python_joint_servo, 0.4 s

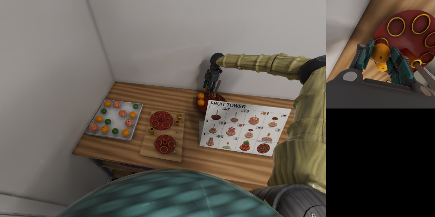R joints 97 55 60 77 100 67 108, 823 -523 120, -1 0 -100, -100 -1 1, 45. Torso joints 768. Base. Head -13 50. Camera 126 -19 813, 63 -14 -76, -22 -98 0
arm.servo_j([1.685, 0.966, 1.045, 1.346, 1.747, 1.172, 1.885])
arm.gripper.move(0.045)
torso.move(0.768)
base.move(0.000, 0.000, 0.000)
head.move(-0.220, 0.867)

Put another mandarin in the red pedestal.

arm.servo_j([1.660, 0.957, 1.038, 1.330, 1.742, 1.141, 1.880])
arm.gripper.move(0.041)
base.move(0.000, 0.000, -0.001)
